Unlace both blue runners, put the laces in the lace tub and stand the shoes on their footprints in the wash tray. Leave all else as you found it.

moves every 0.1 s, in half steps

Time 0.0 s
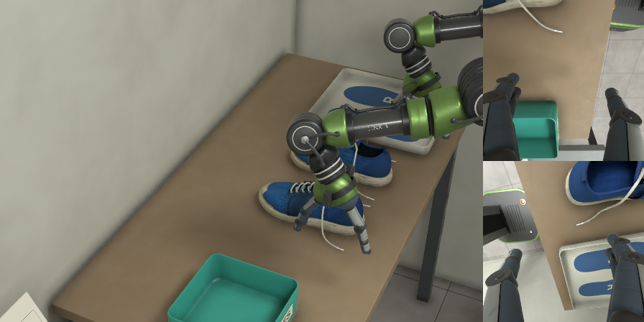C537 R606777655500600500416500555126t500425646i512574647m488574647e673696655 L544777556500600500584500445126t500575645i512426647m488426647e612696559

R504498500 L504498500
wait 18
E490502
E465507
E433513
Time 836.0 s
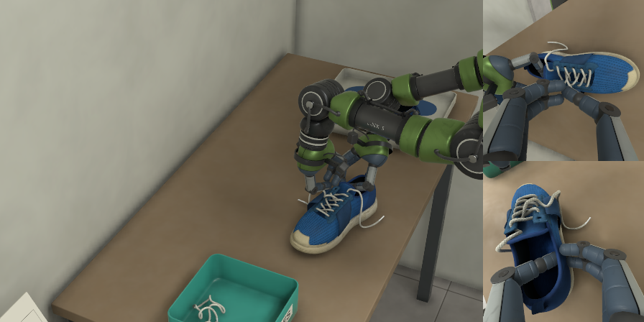C537 R557794615442574467452501588000t500489628i512504628m488510632e652708628 L546775595535589530433546441000t500505640i512495636m488495636e606709536

Lt500497504i500502503m500500504
Li500499504m500498504
Li500498504m500497504
Li500497504m500496504
Li500496504m500496504
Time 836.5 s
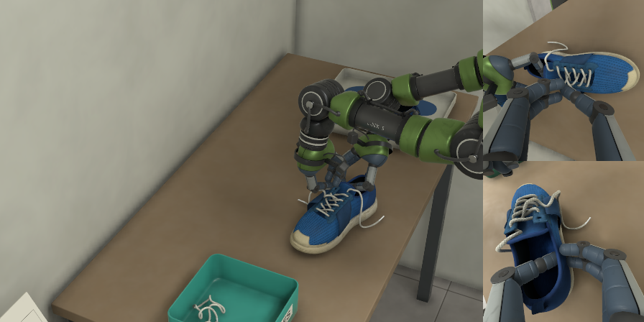C537 R557794615442574467452501588000t500489628i512504628m488510632e652708628 L546775595535589530433546441000t500504643i512493642m488491642e606709536

Li500496504m500496504
Li500496504m500496504
Li500499503m500502503
Lm500503501
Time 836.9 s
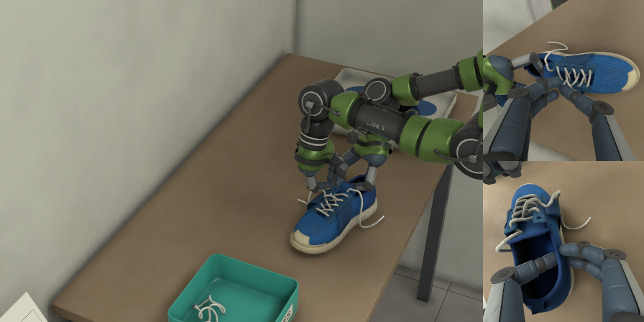C537 R557794615442574467452501588000t500489628i512504628m488510632e652708628 L546775595535589530433546441000t500503643i512488647m488487647e606709536

Li500501500
hold
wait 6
L511514495486506498500
L519528489474510496500
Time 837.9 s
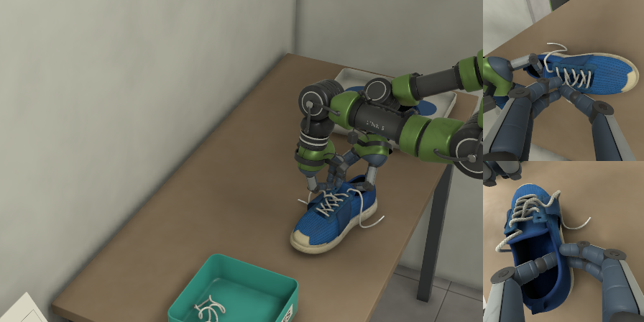C537 R557794615442574467452501588000t500489628i512504628m488510632e652708628 L547775595535589528433545441000t500503643i512489646m488490647e606708537

L526536489464512494500
L524538489465512496500
L520534495474508496500
L515532500
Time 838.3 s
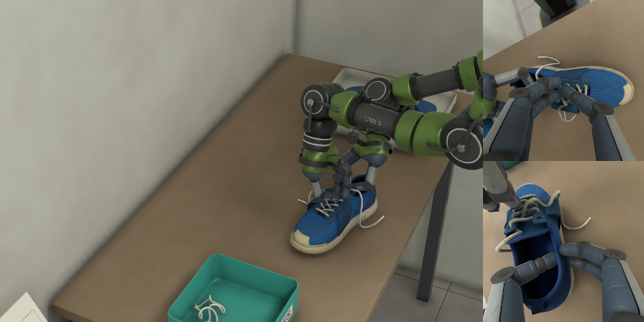C537 R557794615442574467452501588000t500489628i512504628m488510632e652708628 L551782593539592509430535438000t500503643i512489646m488490647e603707541

L510526502
L506520504
L504516505
L506516504m500500501
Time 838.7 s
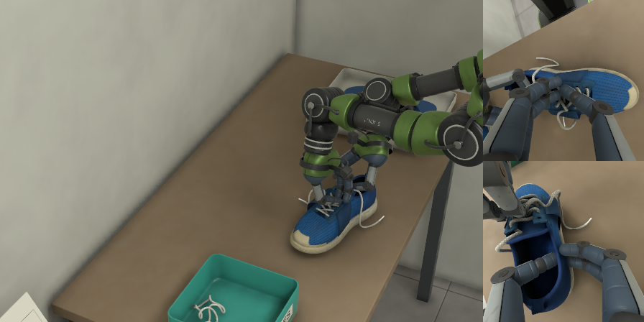C537 R557795615442574467452501588000t500489628i512504628m488510632e652708628 L551785593539592507430535437000t500503643i512489646m488490646e602706543

hold
Lt500501500
Lt500503501
Lt500505502
Lt500507503
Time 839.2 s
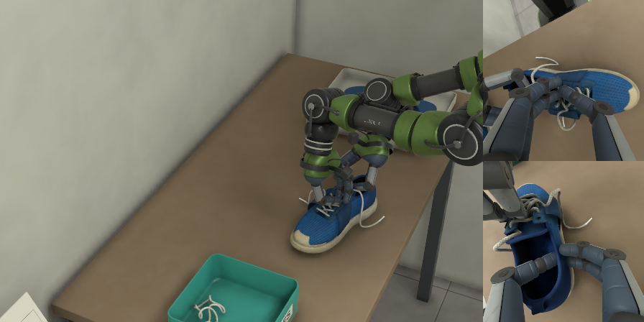C537 R557795615442574467452501588000t500489628i512503628m488510632e652708628 L552785594539592507430535437000t500502641i512489646m488490647e602706543

Lt500508505
Lt500510506
Lt500511507
L504510498t500512507
Lt500513506
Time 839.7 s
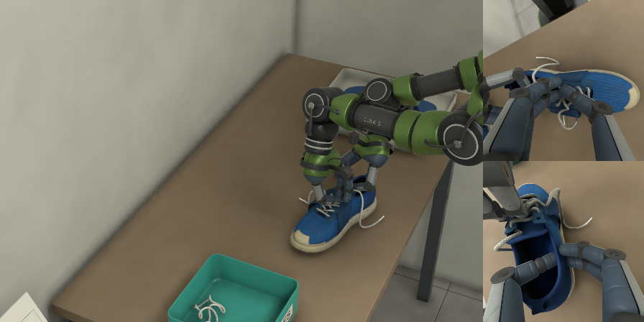C537 R558795615442574467452500588000t500489628i512503628m488510632e652708628 L552785594539592507430535438000t500502643i512489646m488490647e602706543

hold
Lt500514504
Lt500515504
Lt500515503
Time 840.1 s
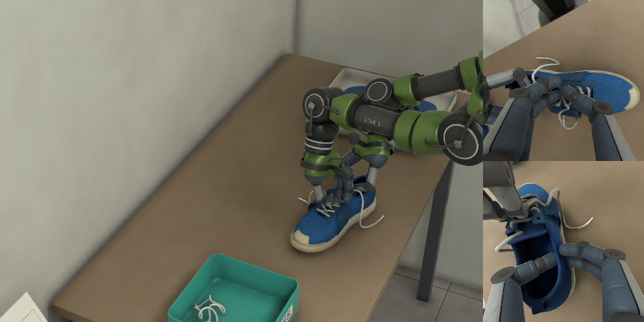C537 R558795615441574468452500588001t500489628i512503628m488510633e652708628 L552785594539592507430535438000t500503643i512489646m488490647e602706543

hold
hold
Lt500513505
Lt500512507
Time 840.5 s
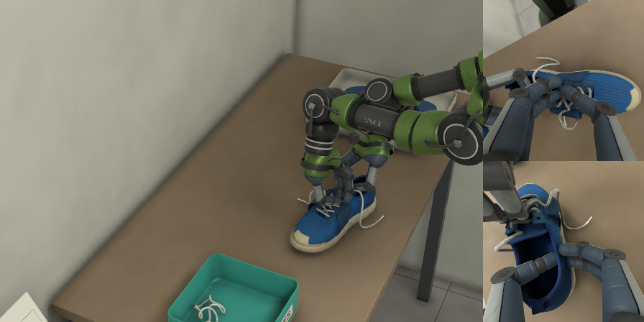C537 R557795615441574468452500588001t500489628i512503628m488510633e652708628 L552786594539592507430535438000t500504641i512489646m488490647e602706543

Lt500509506
Lt500506506
Lt500506506
Lt500499501m500505497
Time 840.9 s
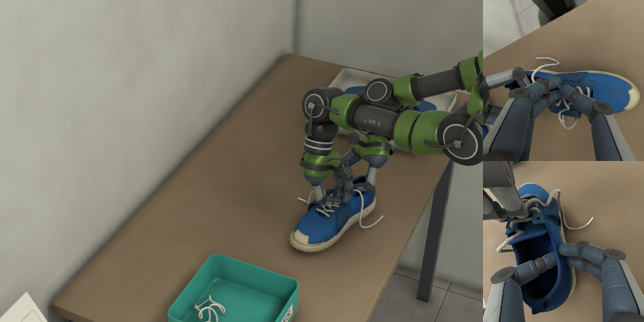C537 R557795615442574468452500588001t500489628i512503628m488510633e652708628 L551785594539592507430535438000t500502643i512489646m488490647e602706543

Lt500494496
Rm500483489
hold
Lt500496498
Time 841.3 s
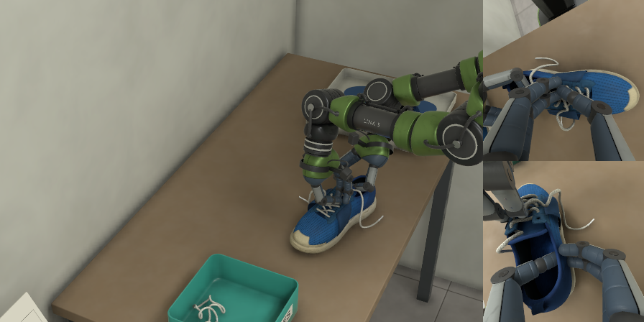C537 R557795615441574468452500588000t500489628i512503628m488510632e652708628 L551786594539592507430535437000t500499641i512489646m488491646e602706543

Lt500496498
hold
Lt500495497
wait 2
L504502498
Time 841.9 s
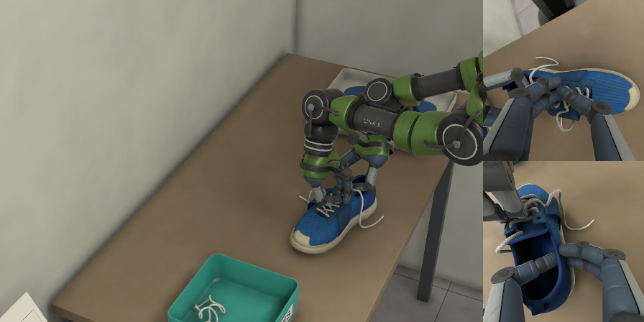C537 R557795615441574468452499588000t500489627i512503628m488510632e652708627 L551786594539592507430535437000t500498640i512488647m488491645e602706543

L503500497
L503498497
L502498495
L501496493t500496497
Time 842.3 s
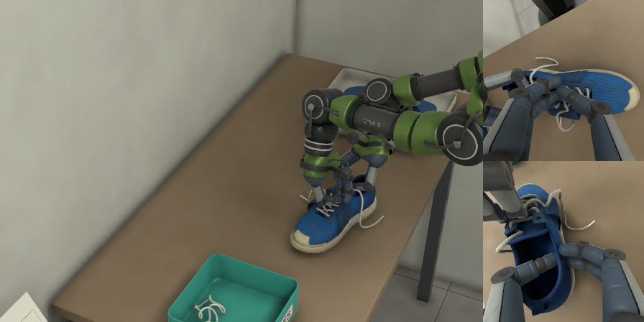C537 R557795615441574468452500588000t500489627i512503628m488510632e652708628 L551786594539592507430535437000t500498640i512488647m488491645e602706543

hold
L499496494
L499496494
L499494494m500506498
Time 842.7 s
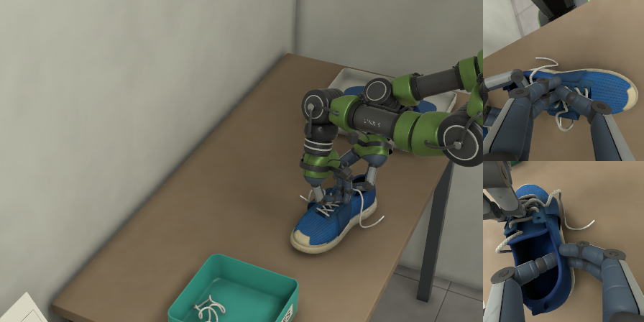C537 R557795615441574467452500588000t500489627i512503628m488510632e652708628 L551786593539592507430535437000t500496638i512488647m488491646e603707543

L497492493m500510496
L497492493m500515494
L495490494m500517492
L494490492
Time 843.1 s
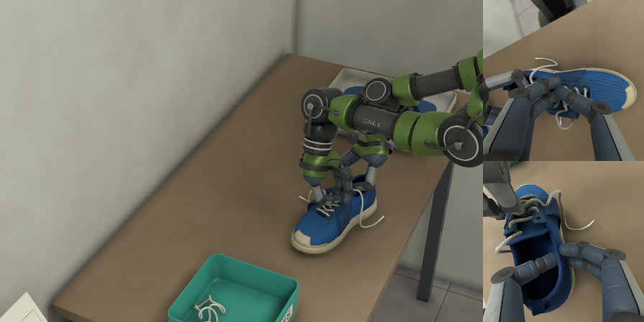C537 R557795615442574467452501588000t500489627i512503628m488510632e652708628 L551785593539592507430535437000t500496638i512488647m488492646e603707542

L493492494t500497499m500510495
Lm500503498
Lm500501499
L500498500m500501499
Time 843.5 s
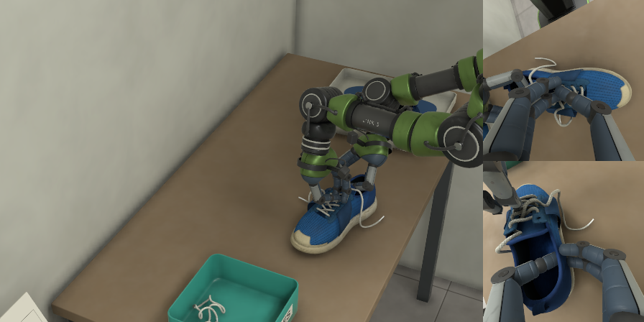C537 R557795615442574467452501588000t500489627i512503628m488510632e651708628 L550784592539592507430535437000t500496639i512488647m488494645e602707542

Lm500502499
hold
hold
hold
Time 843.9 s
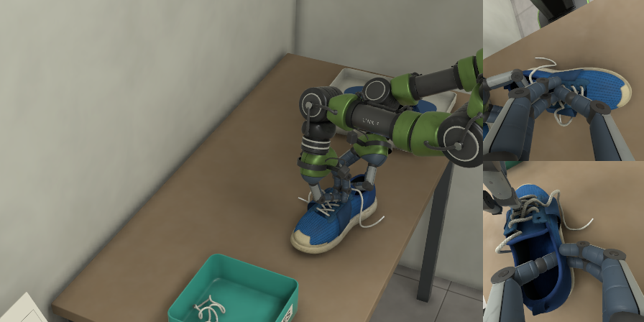C537 R557795615442574467452502588000t500489627i512503628m488510632e651708628 L550784592539592507430535437000t500495638i512488647m488493645e602707542

L495490494500502500500t500515494i500478492m500476495
L489484490497502497500t500520491i500480484m500475485
L483482486490504493500
L483488486482506490500i500495491m500491490
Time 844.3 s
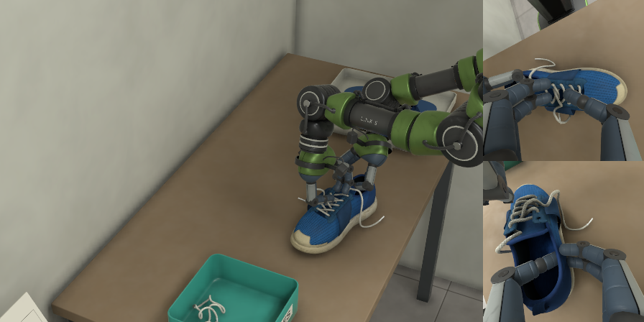C537 R557795615442574467452502588000t500489627i512503628m488510632e651708628 L549782591540591505430535438021t500511631i512472634m488473634e601706543

L483496488477510488500i500505497m500504497
L486500489476510487500i500513499m500513499
L490502492482508489500i500513499
Li500502500m500502500
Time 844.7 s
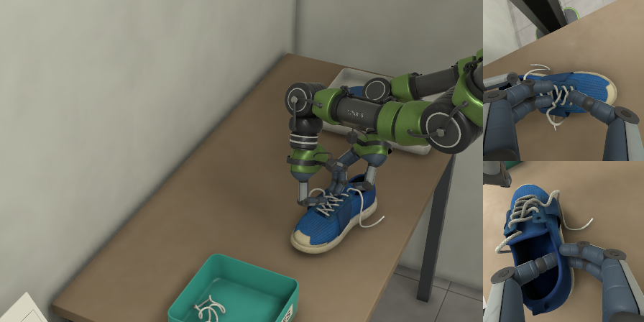C537 R557795615442574467452502588000t500489627i512503628m488510632e651708628 L546782589546588493429532437018t500515629i512480631m488480631e595703549

Lt500495497i500501498m500501498
L501498497t500501500i500503500m500503500
Lt500497498i500504499m500504499
Lt500493496i500508498m500507498
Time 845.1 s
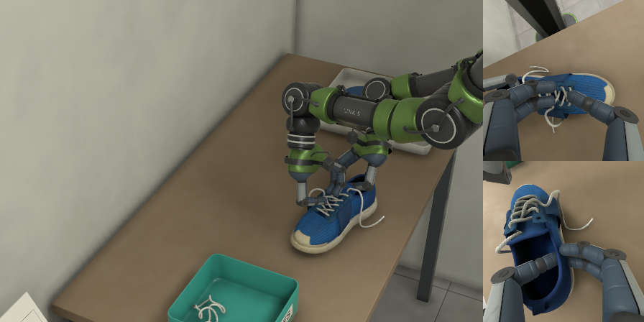C537 R557795615442574467452501588000t500489627i512504628m488510632e651708628 L546782589548587490429532437014t500513628i512482630m488482630e593702550

Lt500487492i500510495m500510495
Lt500503502i500502501m500502501
hold
Lt500510506
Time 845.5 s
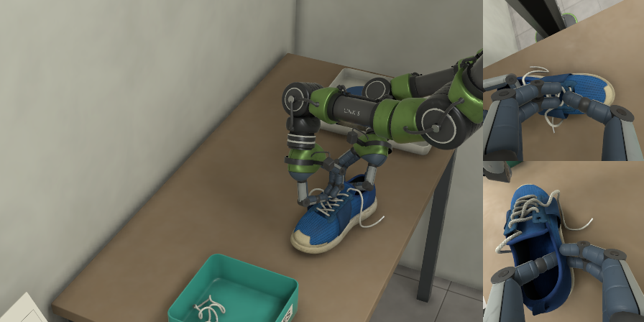C537 R557795615442574467452501588000t500489627i512504628m488510632e651708628 L546782589548587490429532437005t500510627i512488629m488488629e594702550

hold
hold
L508516507
L515530513
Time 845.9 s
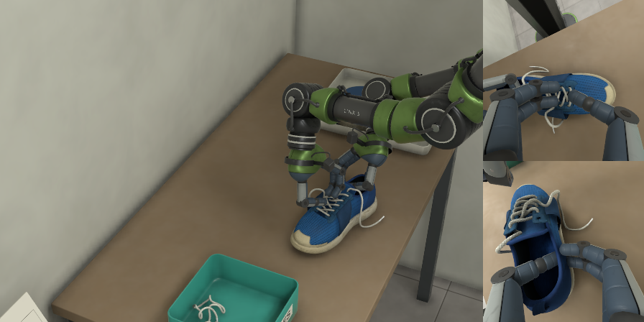C537 R557795615442574467452501588000t500489627i512504628m488510632e651708628 L546783589548587491429532437011t500515629i512487630m488486630e593702550

L520536520
L522530521
L523520518
L523514516
